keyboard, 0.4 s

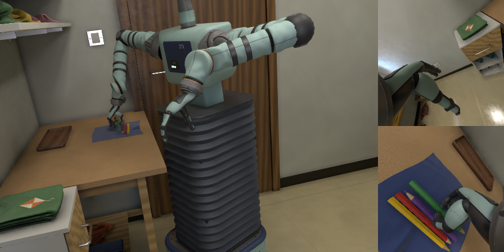R -422 512 1642, 33 94 7, -92 34 -18, 3, tips 15 27 90, 15 48 91, 5 38 53. L -64 310 877, 0 100 0, 78 0 62, 81, tips 13 10 103, 18 -89 104, 3 -89 105. Base. Camera 534, -4 32 95, 99 11 0

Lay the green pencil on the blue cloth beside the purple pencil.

R> d6 f14 w1 e1 x1 thumb 0 -4 2 index -1 4 2
